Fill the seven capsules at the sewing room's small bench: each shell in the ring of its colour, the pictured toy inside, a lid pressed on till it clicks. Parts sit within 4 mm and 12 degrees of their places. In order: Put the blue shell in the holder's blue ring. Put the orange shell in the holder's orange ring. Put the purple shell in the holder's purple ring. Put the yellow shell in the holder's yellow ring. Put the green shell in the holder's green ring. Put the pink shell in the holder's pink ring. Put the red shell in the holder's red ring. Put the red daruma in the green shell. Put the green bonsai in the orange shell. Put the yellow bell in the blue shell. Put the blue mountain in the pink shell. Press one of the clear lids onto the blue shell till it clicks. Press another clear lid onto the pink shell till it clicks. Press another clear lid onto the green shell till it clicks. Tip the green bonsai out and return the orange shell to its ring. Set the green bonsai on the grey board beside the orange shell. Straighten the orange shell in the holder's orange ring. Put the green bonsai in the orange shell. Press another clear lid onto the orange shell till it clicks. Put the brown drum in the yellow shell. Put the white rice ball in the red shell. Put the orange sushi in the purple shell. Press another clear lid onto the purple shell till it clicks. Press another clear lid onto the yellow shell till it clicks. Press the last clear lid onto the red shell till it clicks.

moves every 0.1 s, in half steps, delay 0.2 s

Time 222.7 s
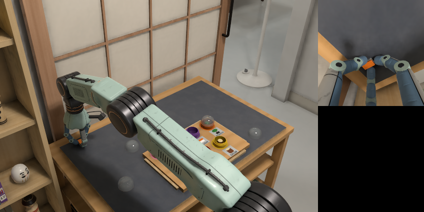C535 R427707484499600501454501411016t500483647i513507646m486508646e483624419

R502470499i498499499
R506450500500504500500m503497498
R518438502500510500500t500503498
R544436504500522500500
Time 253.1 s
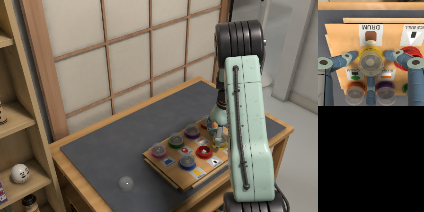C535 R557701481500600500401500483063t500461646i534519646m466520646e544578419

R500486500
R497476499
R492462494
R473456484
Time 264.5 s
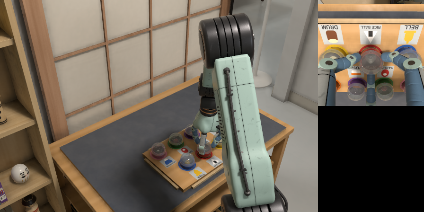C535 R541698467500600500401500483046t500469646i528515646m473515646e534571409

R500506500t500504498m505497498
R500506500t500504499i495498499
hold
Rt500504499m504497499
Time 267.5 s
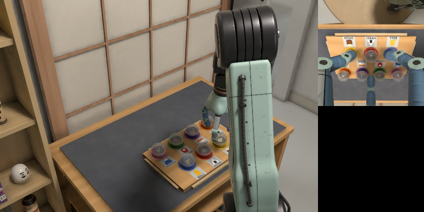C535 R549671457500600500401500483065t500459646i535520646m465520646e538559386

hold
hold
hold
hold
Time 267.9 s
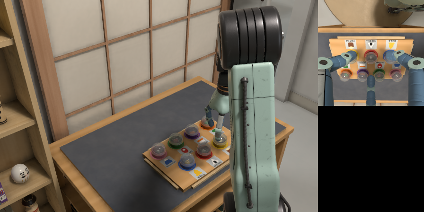C535 R550669456500600500401500483065t500459646i535520646m465520646e538559384

hold
hold
hold
hold
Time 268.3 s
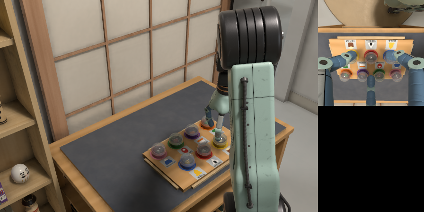C535 R550670456500600500401500483065t500459646i535520646m465520646e538559384

hold
hold
hold
hold
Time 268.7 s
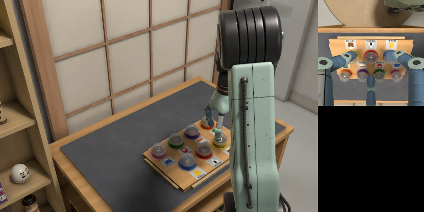C535 R550670456500600500401500483065t500459646i535520646m465520646e538559384

done
